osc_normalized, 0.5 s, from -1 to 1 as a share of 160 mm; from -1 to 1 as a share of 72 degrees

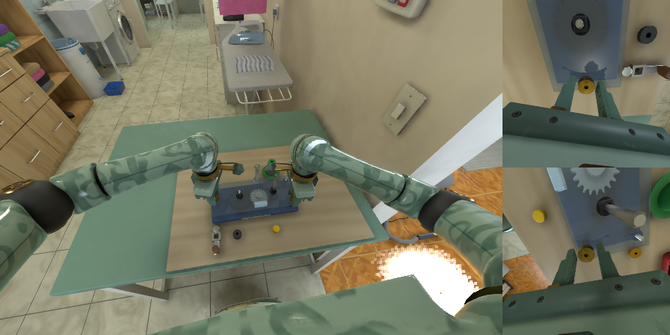R 400 -200 82, 1 0 -100, 100 -8 1, 33. L 448 49 82, -1 0 -100, -94 33 1, 33. Base. Head -10 51. Camera 129 -14 602, 62 -11 -78, -18 -98 0

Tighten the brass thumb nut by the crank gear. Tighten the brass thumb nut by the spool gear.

[0.000, 0.000, 0.001, -0.007, 0.002, 0.807, 0.40, -0.002, 0.001, -0.003, 0.006, -0.008, 0.803, 0.40, 0.000, 0.000, 0.000, 0.000, 0.000]
